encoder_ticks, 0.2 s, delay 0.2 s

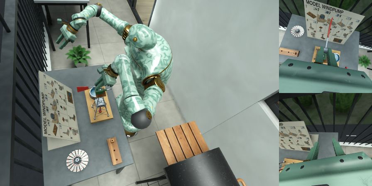R joints 111 60 -76 118 -136 87 21, 599 -233 318, 69 18 -70, 25 -97 0, 43. L joints 138 47 -80 135 -126 118 48, 438 160 367, 58 -2 -81, -2 -100 1, 13. Torso joints 197. Base. Camera 538 671 1144, -34 -44 -83, -92 33 20
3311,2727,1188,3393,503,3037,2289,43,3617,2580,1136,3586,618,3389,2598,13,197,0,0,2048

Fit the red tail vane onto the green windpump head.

3311,2727,1188,3392,503,3036,2289,43,3610,2582,1138,3591,616,3382,2604,0,197,0,0,2048
